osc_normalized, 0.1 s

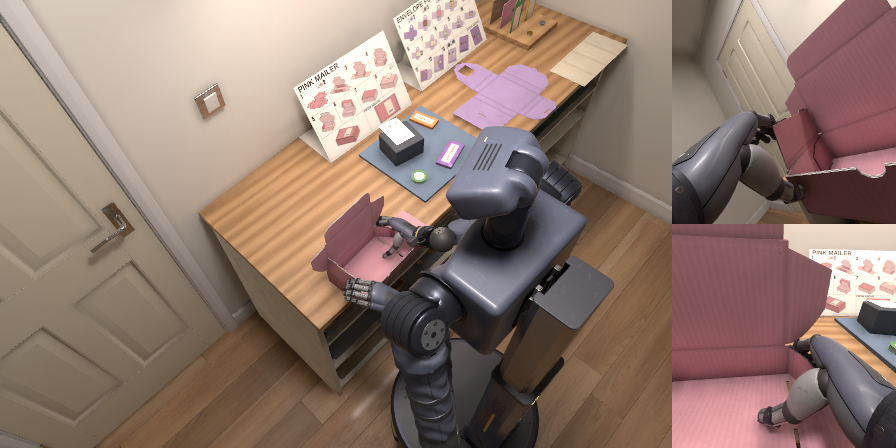R 446 -51 847, 42 52 -74, 90 -33 28, 84, tips 21 -3 124, 20 97 125, 4 96 125, -12 97 122, -27 97 106. L 340 137 907, 73 28 -62, -51 -37 -77, 81, tips 14 1 124, 21 -94 125, 4 -94 126, -13 -95 122, -27 -95 107. Base. Camera -182 535 2184, 48 -33 -82, -68 -73 -11

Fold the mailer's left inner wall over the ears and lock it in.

[0.000, 0.000, 0.000, 0.000, 0.000, 0.000, -0.68, 0.000, 0.000, 0.000, 0.000, 0.000, 0.000, 0.000, 0.000, 0.000, 0.000, 0.000, 0.000, 0.000, 0.000, 0.000, 0.007, 0.005, 0.000, 0.000, 0.000, 0.000, -0.62, 0.000, 0.000, 0.000, 0.000, 0.000, 0.000, 0.000, 0.000, 0.000, 0.000, 0.000, 0.000, 0.000, 0.000, 0.000, 0.000, 0.000, 0.000]
